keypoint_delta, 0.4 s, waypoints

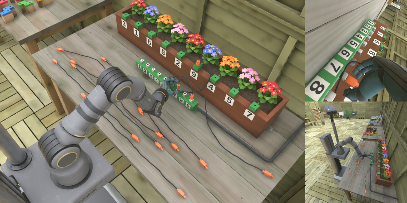R 117 965 827, 87 31 38, -39 -2 92, 38, tips 13 14 104, 18 65 105, 4 63 105. Base. Camera 1035, 0 79 61, 100 0 0

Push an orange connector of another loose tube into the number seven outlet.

R498499499501500496497500504t500499499i499500500m500503500 B500500500
